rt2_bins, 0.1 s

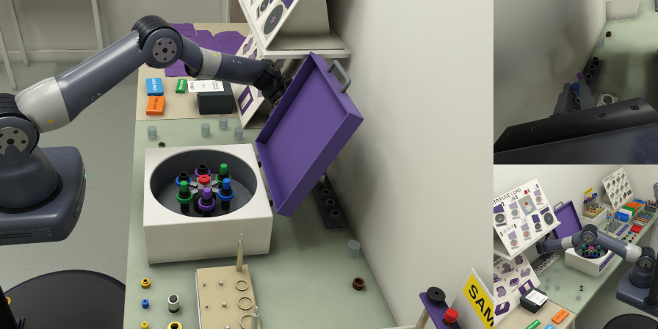R 763 70 128, 45 -76 -47, -86 -51 1, 15. Base. Camera 400 -862 792, 16 78 -61, 99 -16 6

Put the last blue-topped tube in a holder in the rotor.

0 111 137 129 128 128 128 233 128 128 128
